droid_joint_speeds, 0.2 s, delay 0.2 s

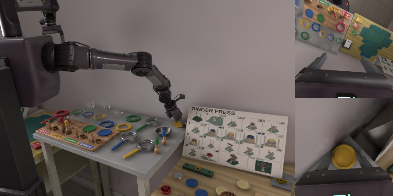R joints 69 63 -107 60 -40 -13 146, 522 -608 16, 25 -36 -90, -82 -58 0, 79. L joints 143 7 -145 62 -85 65 121, 567 184 496, 0 0 -100, 0 100 0, 110. Torso joints 916. Base. Camera -748 -776 636, 91 26 -33, 25 -97 -7

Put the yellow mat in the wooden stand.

[0.05, 0.07, 0.00, 0.10, -0.02, -0.02, -0.06, 0.40, 0.00, 0.00, 0.00, 0.00, 0.00, 0.00, 0.00, 0.00, 0.001, 0.000, 0.000, 0.00]
